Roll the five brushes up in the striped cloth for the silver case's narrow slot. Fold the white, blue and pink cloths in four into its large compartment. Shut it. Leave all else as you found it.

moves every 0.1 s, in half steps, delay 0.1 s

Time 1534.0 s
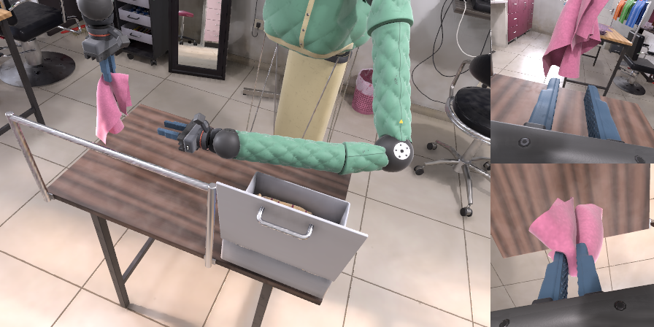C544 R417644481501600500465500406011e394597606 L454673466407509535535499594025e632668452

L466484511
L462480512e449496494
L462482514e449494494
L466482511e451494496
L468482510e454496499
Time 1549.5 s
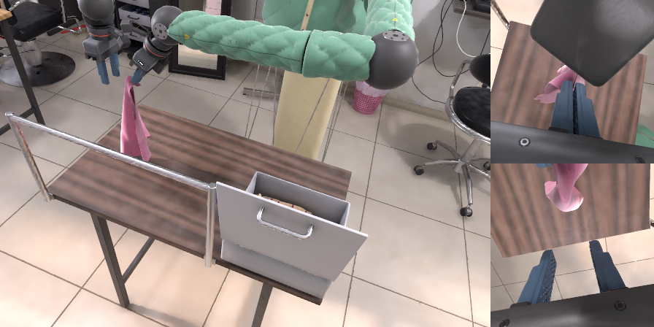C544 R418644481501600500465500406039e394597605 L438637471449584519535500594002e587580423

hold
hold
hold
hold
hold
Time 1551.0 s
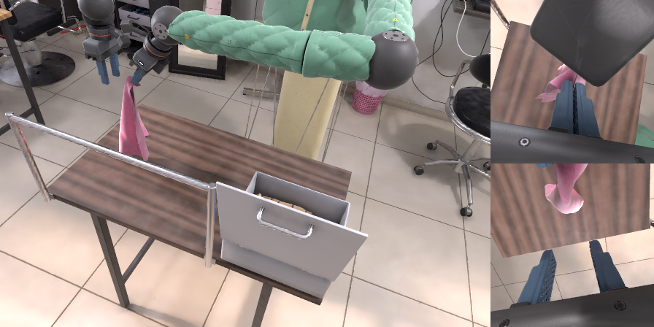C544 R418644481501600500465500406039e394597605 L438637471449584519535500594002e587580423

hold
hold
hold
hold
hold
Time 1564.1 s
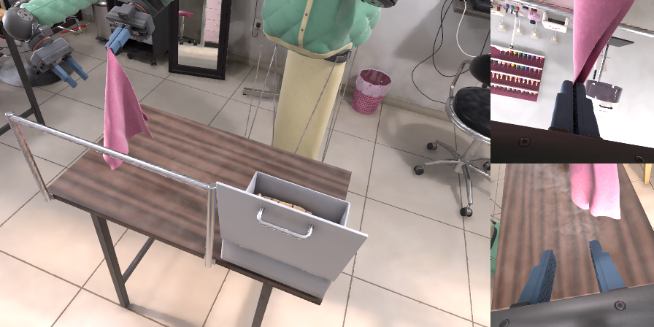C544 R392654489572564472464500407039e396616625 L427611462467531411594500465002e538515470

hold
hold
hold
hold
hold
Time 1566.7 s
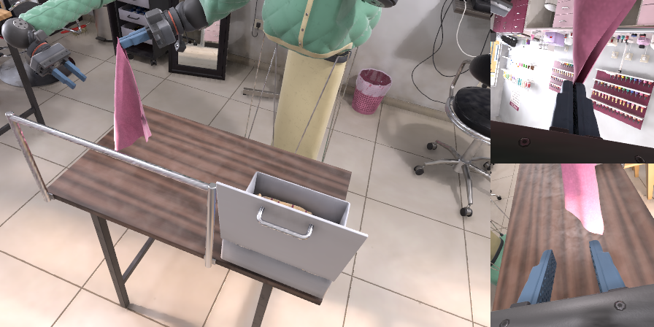C544 R388659496580552470465500406039e397621628 L432611471412531464538500408002e573517445

R500504508499500494500 L510496516500534500500
R501504510497500495500 L511496518500534500500
R501506512497500495500 L513496517500534500500
R501504510499500496500 L512496515500534502500
R502504508499500496500 L513496517500536502500
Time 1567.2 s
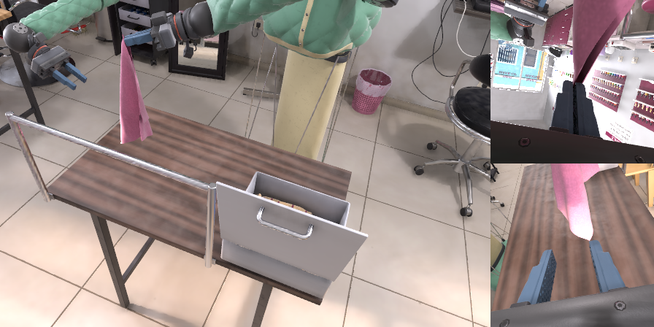C544 R387662498583547468465499406039e398624630 L434611476405531495505500400002e585525436

R504504507499500494500 L512498515500534500500
R504506509499500494500 L512496515500534500500
R502506510497500495500e502508483 L511496518502534501500
R502504510497500495500 L511496520500534502500
R504504509 L511496520500534500500
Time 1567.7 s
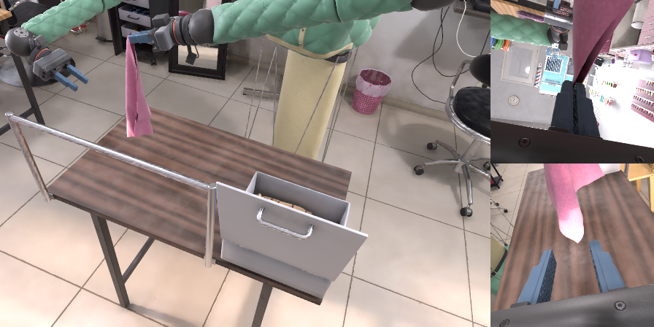C544 R387664500584543468465500406039e399625631 L436611480408531522477500403002e597542427

R506504509499500496500 L510496516500532500500
R503502505 L509498510500520502500
L505496503500508502500
hold
hold
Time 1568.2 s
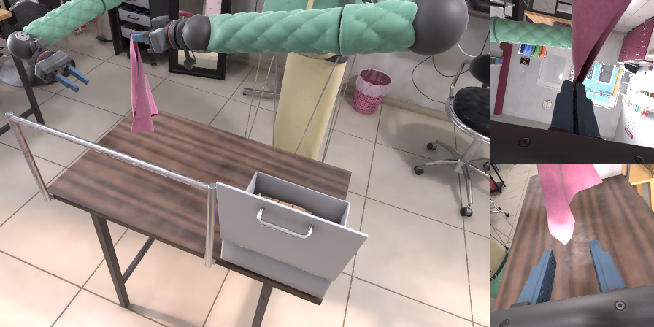C544 R387666502586539467464500407039e399626632 L438611483416531544454500411002e601559422

hold
hold
hold
hold
hold
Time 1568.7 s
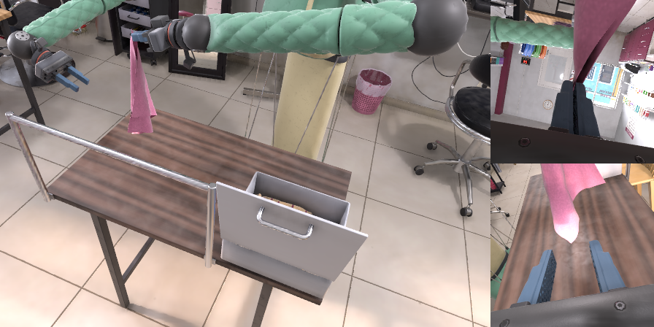C544 R387666502586539467464500407039e399626632 L438611484416531544454500411002e601559422

hold
hold
hold
R504496501
hold
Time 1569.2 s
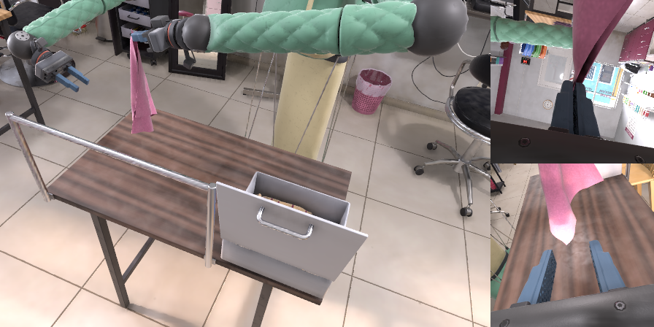C544 R387666502586539467464500407039e399626632 L438611484416531544454500411002e601559422

hold
hold
hold
hold
R503500503500500498500 L504496509500514500500
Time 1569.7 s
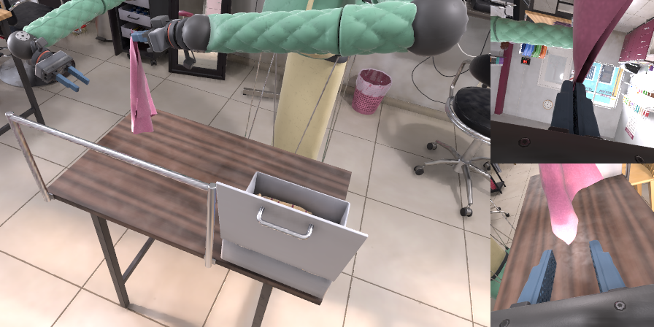C544 R387666502586539467464500407039e399626632 L438611484416531544454500411002e601559422

R504504507497500495500 L506496517500528500500
R504506509497500495500 L508500516500534500500
R504506509499500494500 L508498516500534502500
R504504509499500494500 L509496518500534502500
R504506509499500494500 L509496520500534500500
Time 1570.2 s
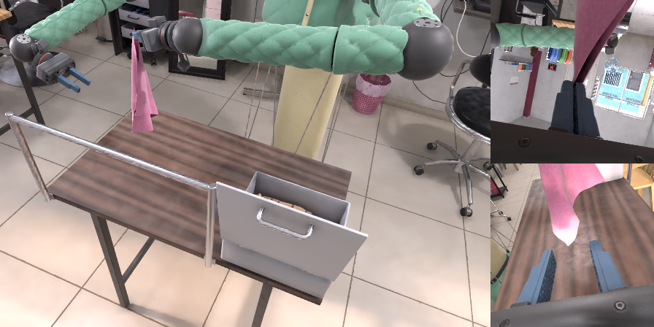C544 R387667503587536467465500406039e400628633 L439611487427531561436500424002e600574421

R505506511497500497500 L507494521500534500500
R507508511497500497500 L507494521500534502500
R507506511499500494500 L509496518500534502500
R506506509499500494500 L509498518500534500500
R504508509499500494500 L509498518500534500500
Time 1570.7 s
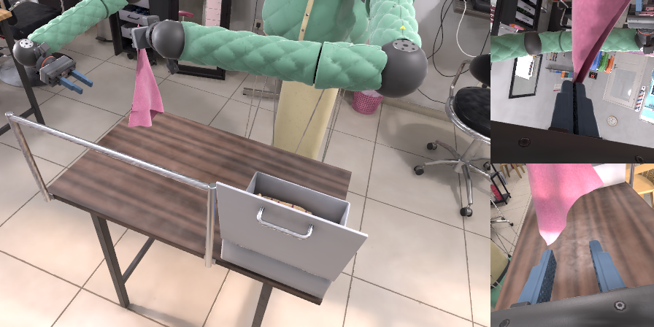C544 R388670506589531466464500407039e401630634 L440610492449531580415500447002e593585422

R507508511497500495500 L509496518500534500500
R507506511497500495500 L509496518500532500500
R506504509 L509496518500530500500
R506506509499500496500 L509496518500530500500e438508522
R506506509499500496500 L508496516500530500500
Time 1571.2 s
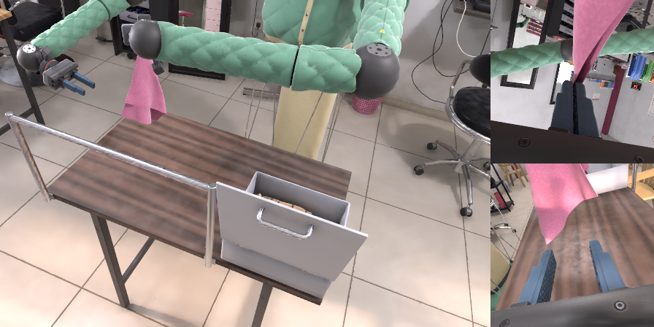C544 R388673508590526466464500407039e402632636 L441611496475531592403500474002e581589426

R504506509499500496500 L506496517500528500500
R504504507499500496500 L506498515500526500500
R506504507497500497500 L508496515500524500500
R506504507497500497500 L507496513500522500500
R506502507499500496500 L507496513500520500500
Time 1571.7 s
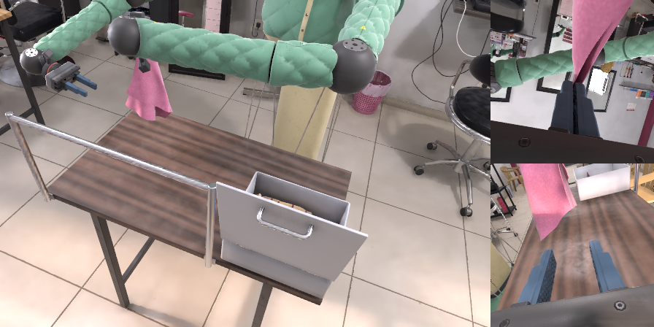C544 R389675510591522465464500407039e403634637 L442611500498531595400500498002e570589430

R506502507 L507498511500520500500
R506502507500500498500 L505498511500518500500
R504502507 L504496509500516500500e458504523
R505502505500500498500 L506496509500514500500e458498521
R505500505499500496500e502508475 L506496509500514502500
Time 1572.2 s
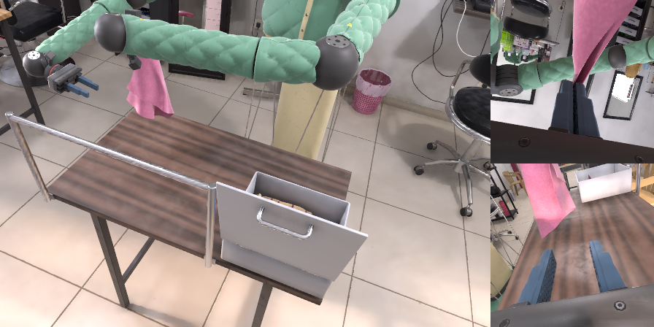C544 R390677512592519465464500407039e403636638 L443611503514531594401500515002e562589434

R505500503 L506498507500512500500
R503498503 L504496507500510500500
L503500505500508500500
R503498503498500499500 L505496503500508500500
L505496503
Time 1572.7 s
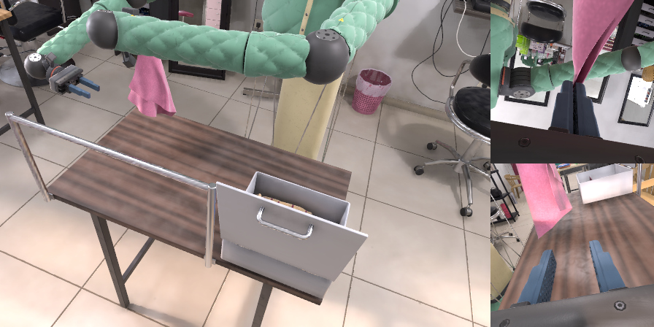C544 R390678512592517465464500407039e403636638 L443611505524531592403500525002e557588436

R504498501500500500500
hold
hold
hold
hold
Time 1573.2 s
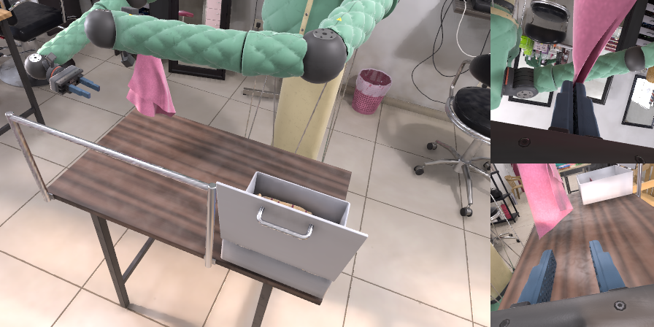C544 R390678513592517465465500407039e404636638 L443610505526531592404500527002e556588437

hold
hold
hold
hold
hold
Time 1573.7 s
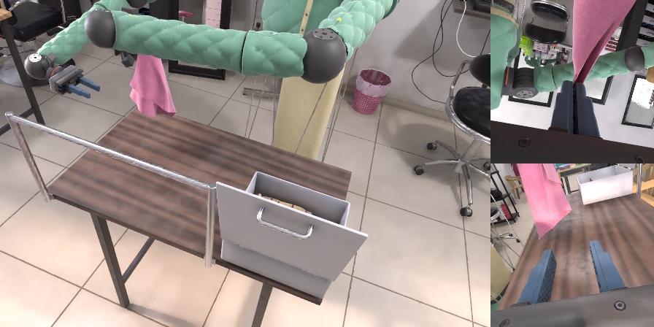C544 R390678513592517465465500407039e404636638 L443610505526531592404500527002e556588437

R513492501500502502497
R524490498501504504500
R536488497504506507500
R545488497504508507497
R547484498504510509500
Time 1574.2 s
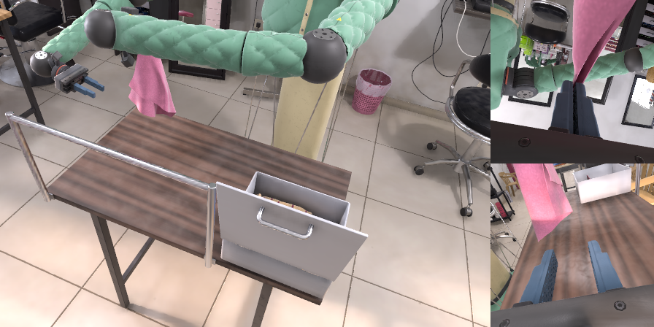C544 R395677512590521462462500408033e404635642 L443610505526530592404500527002e556588437

R548486496504510509496e499490519
R548486496504510507500e498488517
R548486496504510507500
R543486497502508508500
R538486496502506508500
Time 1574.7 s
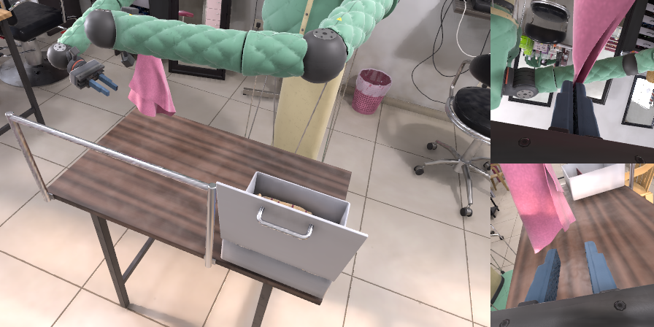C544 R408674511585528455453500412029e403630652 L443610505526530592404500527002e556588437

R532488498503506505500
R528490497503506505500
R522492498501504504500
R516492500500502502500
R510496499500502502500
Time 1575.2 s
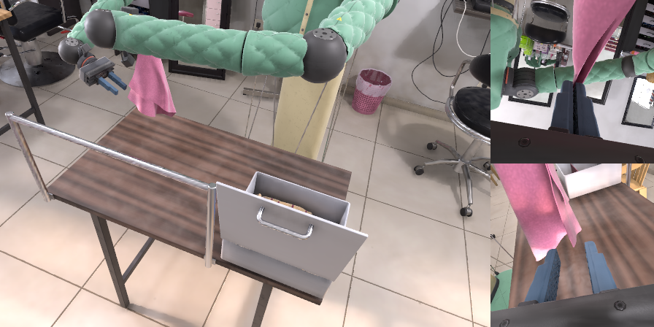C544 R415672510581533452449500414029e403628657 L443610505526531592404500527002e556588437

hold
hold
R502496501
hold
hold
R508498498
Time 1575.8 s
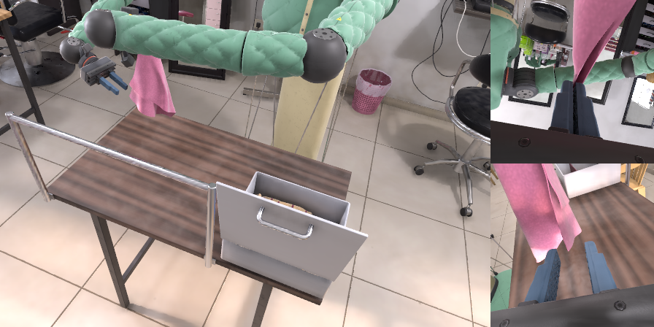C544 R415672510581534452449500414029e403628657 L443610505526531592404500527002e556588437

R514500497
R519502493
R522502490
R522502490
R522502490
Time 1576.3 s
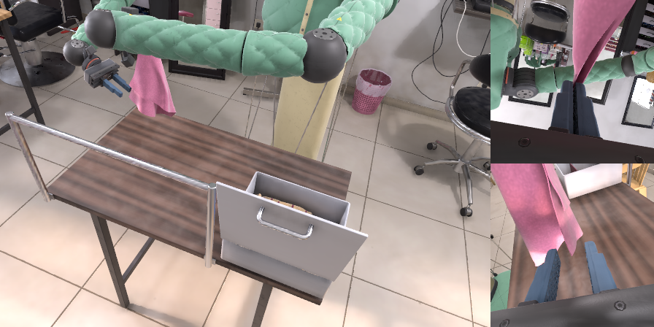C544 R419673508581534452449500414029e403629656 L443610505526531592404500527002e556588437

R522502490e498510478
R522502490
R519502493
R516502496
R514500497
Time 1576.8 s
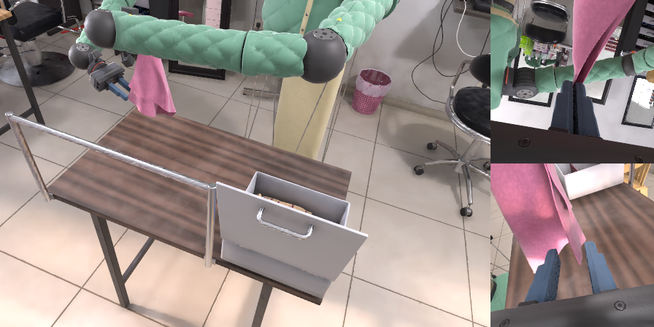C544 R423675506581534452449500414029e403630655 L443610505526531592404500527002e556588437

R509498496
R506498499
hold
hold
hold
hold
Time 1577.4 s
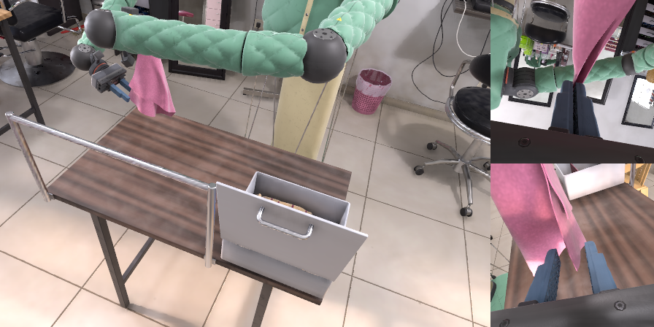C544 R425675506581534452449500414029e404630654 L443610505526531592404500527002e556588437

hold
R504496499500500500497
hold
R502496501500500500497
R502496501500500500497
R502498501500500500497
R502498500500500500497
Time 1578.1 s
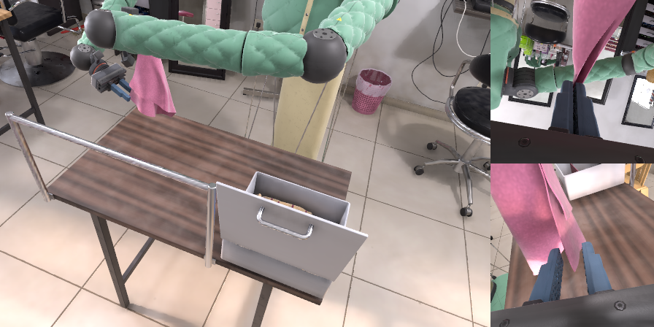C544 R425675506581533452449500414023e404631654 L443610505526531592404500527002e556588437

R502496500500500500497
R504496501500500502497
R504496501500500502497
R502496501500500500497
R502496500500500500497
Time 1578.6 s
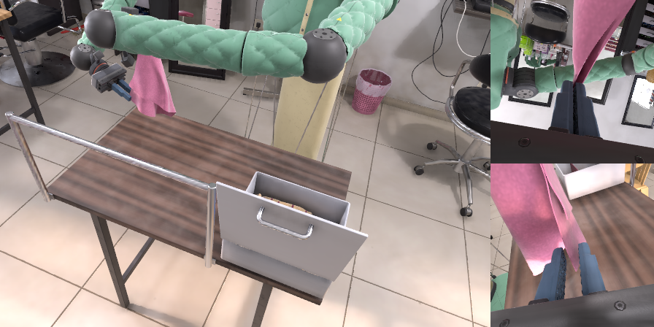C544 R425675505581534452449500414016e404630654 L443610505526531592404500527002e556588437

R502498501500500500497
R504498501500500500497
R502496501500500500497
R502496500
R502496500500500500497
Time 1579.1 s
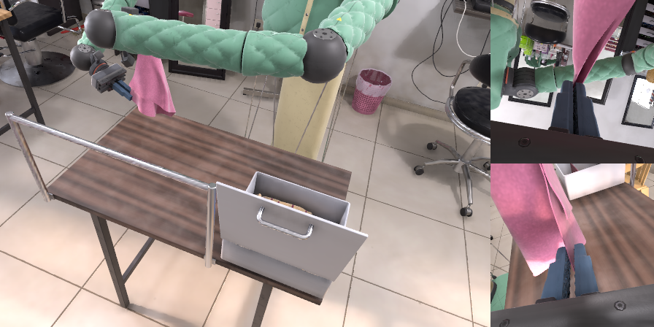C544 R425675506581534452449500414007e404631654 L443610505526531592404500527002e556588437

hold
hold
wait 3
R499494504501500504500 L506498500498496500500
R494490508501500506500 L508500500498492500500
R490486509504498507500 L510500499498488500500
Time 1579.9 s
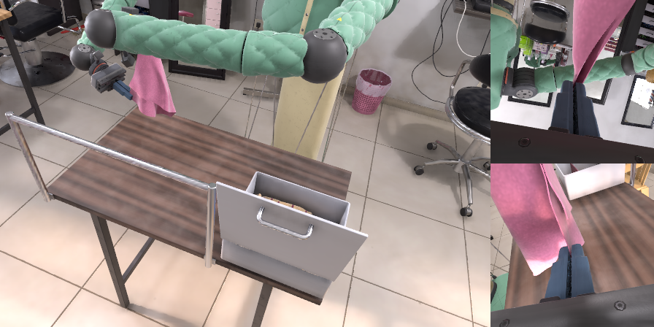C544 R424675506581534452449500414002e404630654 L443611505525531592403500526002e556588437

R488486509504498509500 L510502499498486500500
R485484512505498511500 L510502498498484500500
R481480515507498513500 L512504499498480500500
R477478516508498515500 L514506498496478501500
R475476517508496516500e489474490 L515506500496476501500
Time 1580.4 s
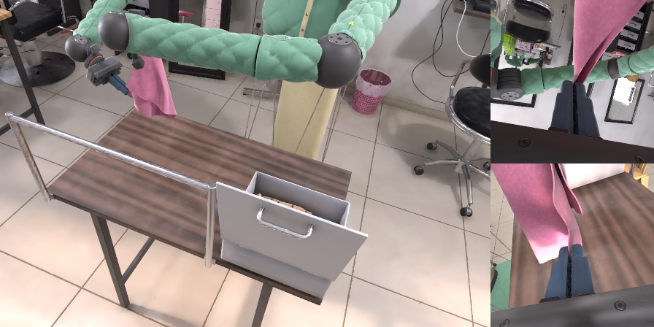C544 R420672509578543455450499413002e402625656 L445612505512533594401501513002e565588432

R476476521510496516500 L515506500496474499500
R476474521511496518500 L514508498496472499500
R478476520509496518500 L514510498496472501500
R478474518509496518500 L513508501496474501500
R480474518508498516500 L513510501496474501500e536494487
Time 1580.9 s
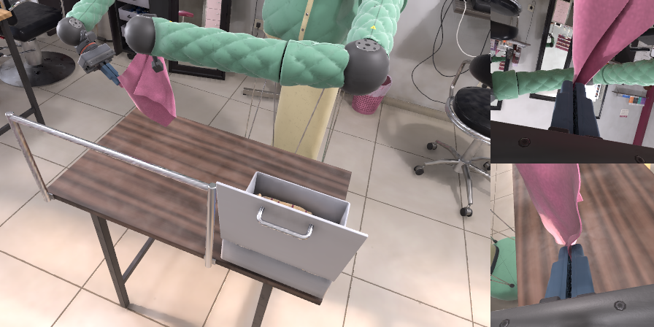C544 R413666513572558462453499412002e400617658 L448615505490536593401501489002e578588427

R482474517508496516500e491482490 L513508501496472501500e535492491
R486474516510496516500 L512510499496472499500
R487472516511496518500 L512506499496474499500
R490478517509496518500 L515514500498474499500
R487474516509496518500 L513512501496472499500
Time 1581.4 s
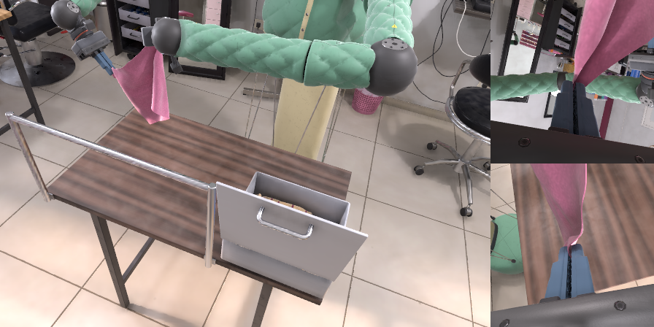C544 R408661518563571469456500410002e398610659 L451618505468540586406500465002e590584423

R489474515509498518500 L511512501495474497500
R491474515509498518500 L511512501495474495500
R491474515507498519500 L511512503495474495500
R493472514507496519500 L514514505495474495500e506450500
R491472515508496516500 L514514505495474495500
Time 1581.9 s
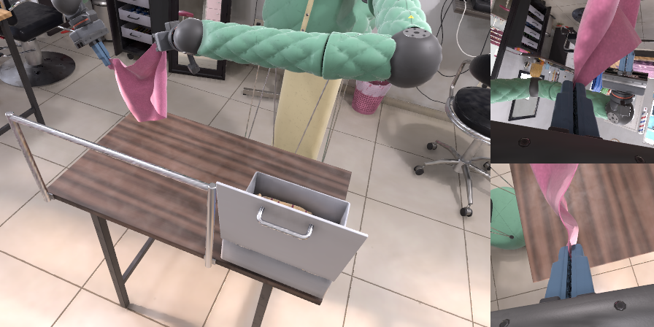C544 R404655521550583476458499409002e397605660 L453622505450544574417501444002e598576421

R493474514508498516500 L513514503495474495500
R493472514509498518500 L513516503495472495500
R494472516509496518500 L512516505497474495500
R494470516507496519500 L512516507495474495500
R494474516507498519500 L514516507495474495500
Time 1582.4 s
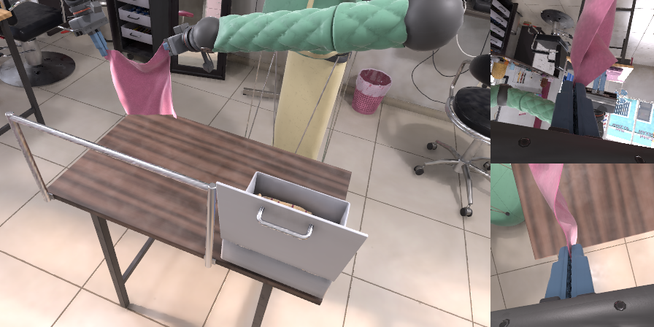C544 R401648525537591484461499408002e397601660 L455627506436549559433502426002e598555423

R495474514506498517500 L512514507495476495500
R499476511508498515500 L512514505497478495500
R500478508507498513500 L510512506497480497500
R500480508505498513500 L511512503495482497500
R502482508505498511500 L509512502495484497500
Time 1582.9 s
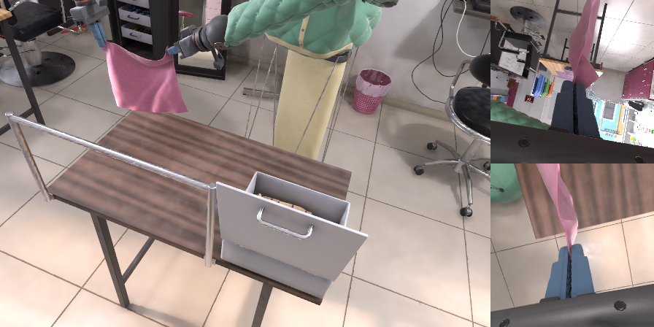C544 R400642529524597490463499407002e396598660 L458632508427554543451502413002e587527435

R502482508504498509500 L509510504497486497500
R501484506504498507500e496496484 L509508504497488497500
R501486506504498507500e497496486 L509506502498488499500
R503488505501498506500e497496488 L507502502498490499500
R505492503501500506500 L507504502498494499500
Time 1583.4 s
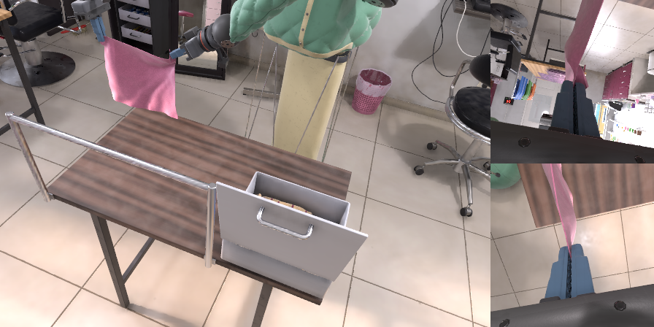C544 R399639530516598494464500407002e396596660 L459635508424556533461501408002e577513445

hold
L502498501500498500500
hold
R502496501
hold
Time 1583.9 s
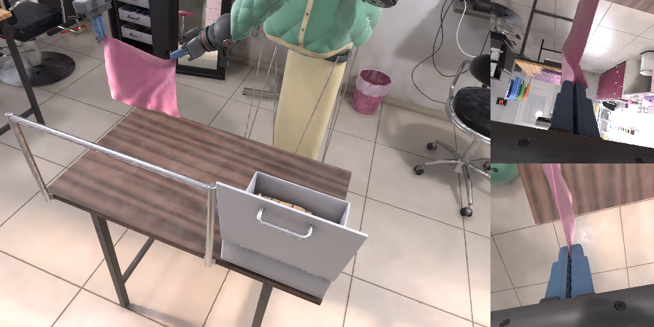C544 R399638531513599495464500407002e396595659 L459636508423557529465500406002e575510448

L504496501
hold
hold
hold
hold
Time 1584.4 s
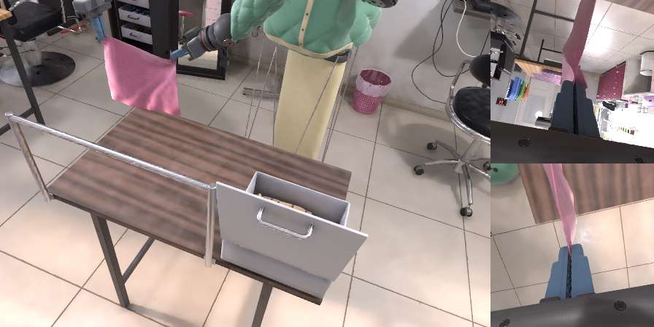C544 R399638531513599495464500407002e396595660 L459636508423557529465500406002e575510448

hold
hold
hold
hold
hold
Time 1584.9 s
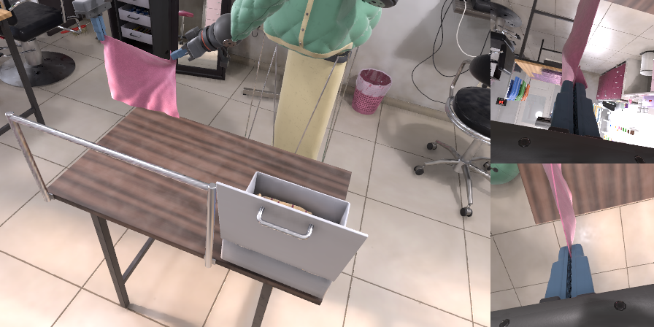C544 R399638531513599495464500407002e396595660 L459636508423557529465500406002e575510448

hold
hold
R505500505 L505502505
R506502509 L508506508
R507506513500500502500 L509508512
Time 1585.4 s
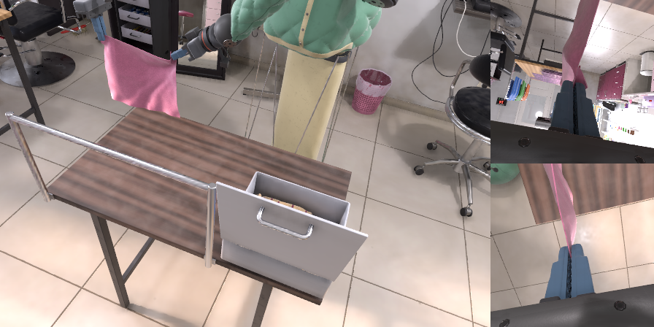C544 R399639531513599495464500407002e396595660 L460636509423557529465500406002e575510448

R508508515 L509510512
R509512518501500504500 L512514514
R507514519 L514516515
R507516521501500504500 L513518517
R508518523503500503500 L513520517
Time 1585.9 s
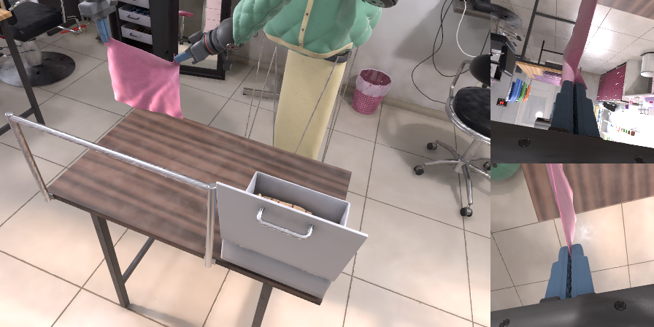C544 R400642535511599495464499407002e397595664 L462640512423557529465500406002e571512449

R510520522503498503500 L513522519
R512524522501498504500 L514526521
R510526524501500504500 L514528521
R510528524501500504500 L514530521
R512532524 L515534525
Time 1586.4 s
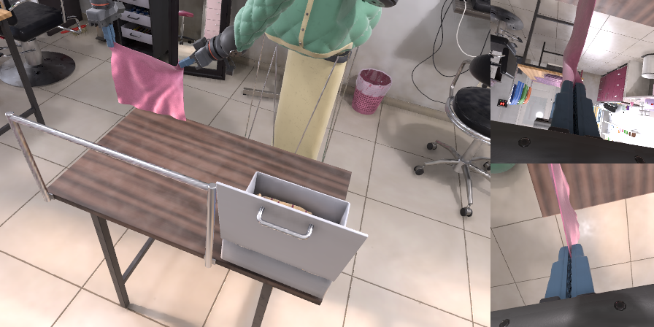C544 R402650542508600497465500406002e398595669 L464648517423557529465500406002e565516449

R512536524 L515536525
R509534518 L512536522e462534504
R506530509502500500500 L508534516e469538500
R500526492504500499500 L503530503502500500500e494552477
R494522475506500499500 L499526488504500499500e520566456
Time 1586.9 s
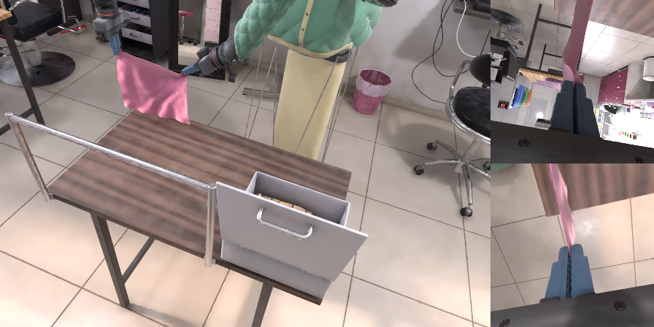C544 R404659546507600498465501406002e400596673 L466658523423557529465500406002e557523450

R490516461506500499500 L495522470506500499500e529564453
R490516459506500499500 L492520461505500497500e531556459
R489518464506500499500 L488520460505500497500e528552464
R490518468504500499500 L489518466506500499500e523552469
R490518469504500499500 L490518468506500499500
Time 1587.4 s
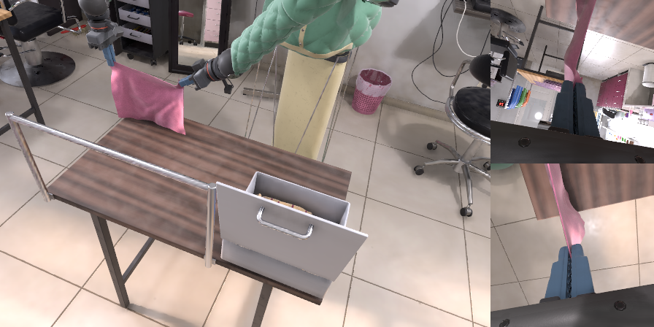C544 R401665536509600503465506407002e397601662 L463664514425557532465506407002e564536440

R488516470506500499500 L490518468506500499500
R489518466506500499500 L490518468506500499500
R491516465506500499500 L491518465506500499500
R492516467506500499500e493516442 L491518465505500497500
R490516468506500499500 L489518466505500497500
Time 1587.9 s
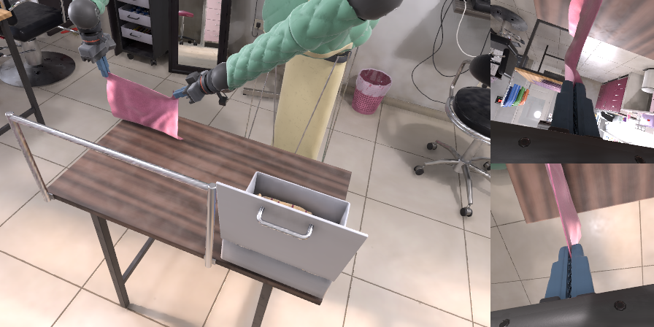C544 R397671527512599508465512407002e395606650 L460670505426557535465511407002e572548433

R488516468506500499500 L489518466506500499500
R490518468506500499500 L490520469508500498500
R490518468506500499500 L490518468508500498500
R492518467508500498500 L489518466508500498500
R490516468508500498500 L491520465506500499500
